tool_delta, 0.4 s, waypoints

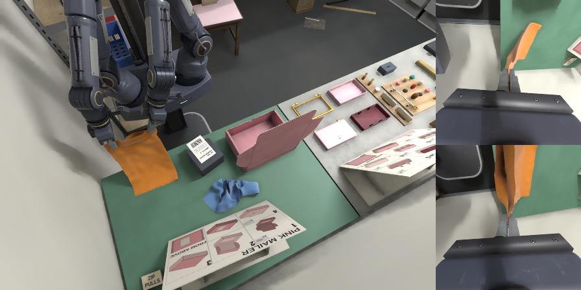R -410 725 371, -4 98 -20, 43 -17 -89, 2. L -277 720 434, -37 87 -34, 43 -16 -89, 2. Base. Camera 1754, -3 89 45, 100 3 0

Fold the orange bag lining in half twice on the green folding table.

R489479421526499496498 L465481431523501487498 B500500500
